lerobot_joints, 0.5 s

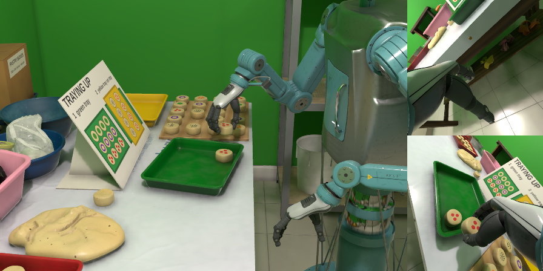R joints 25 17 -26 127 20 -96 13, 445 -117 872, 0 0 -100, 90 43 0, 41, tips 15 17 124, 21 73 125, 4 74 125. L joints -31 28 -14 129 -9 -52 36, 275 240 695, 0 0 -100, -100 0 0, 96, tips 15 12 123, 21 -106 124, 4 -106 125. Torso joints 277. Base. Camera 560 1309 1449, -3 -92 -39, -100 4 -1
{"right_j1.pos": 25.0, "right_j2.pos": 17.0, "right_j3.pos": -25.8, "right_j4.pos": 127.1, "right_j5.pos": 19.7, "right_j6.pos": -95.5, "right_j7.pos": 12.5, "right_grip.pos": 43, "right_thumb_x.pos": 15.0, "right_thumb_y.pos": 17.1, "right_thumb_z.pos": 124.1, "right_index_x.pos": 20.8, "right_index_y.pos": 73.1, "right_index_z.pos": 125.0, "right_middle_x.pos": 3.7, "right_middle_y.pos": 73.6, "right_middle_z.pos": 125.2, "left_j1.pos": -30.5, "left_j2.pos": 28.0, "left_j3.pos": -13.7, "left_j4.pos": 129.2, "left_j5.pos": -9.0, "left_j6.pos": -51.9, "left_j7.pos": 35.7, "left_grip.pos": 100, "left_thumb_x.pos": 15.2, "left_thumb_y.pos": 12.0, "left_thumb_z.pos": 123.1, "left_index_x.pos": 21.2, "left_index_y.pos": -105.6, "left_index_z.pos": 124.2, "left_middle_x.pos": 4.1, "left_middle_y.pos": -106.2, "left_middle_z.pos": 125.3, "t1.pos": 277.3, "forward.pos": 0.0, "left.pos": 0.0, "turn_left.pos": 0.0}

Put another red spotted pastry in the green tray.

{"right_j1.pos": 37.6, "right_j2.pos": 10.6, "right_j3.pos": -45.2, "right_j4.pos": 112.2, "right_j5.pos": 13.9, "right_j6.pos": -89.7, "right_j7.pos": 26.6, "right_grip.pos": 27, "right_thumb_x.pos": 15.2, "right_thumb_y.pos": 25.8, "right_thumb_z.pos": 123.0, "right_index_x.pos": 20.7, "right_index_y.pos": 66.8, "right_index_z.pos": 124.0, "right_middle_x.pos": 3.5, "right_middle_y.pos": 71.1, "right_middle_z.pos": 124.5, "left_j1.pos": -30.6, "left_j2.pos": 28.0, "left_j3.pos": -13.7, "left_j4.pos": 129.4, "left_j5.pos": -9.0, "left_j6.pos": -51.9, "left_j7.pos": 35.8, "left_grip.pos": 100, "left_thumb_x.pos": 15.2, "left_thumb_y.pos": 12.0, "left_thumb_z.pos": 123.1, "left_index_x.pos": 21.2, "left_index_y.pos": -105.6, "left_index_z.pos": 124.3, "left_middle_x.pos": 4.1, "left_middle_y.pos": -106.2, "left_middle_z.pos": 125.3, "t1.pos": 276.7, "forward.pos": 0.2, "left.pos": 0.1, "turn_left.pos": 0.0}
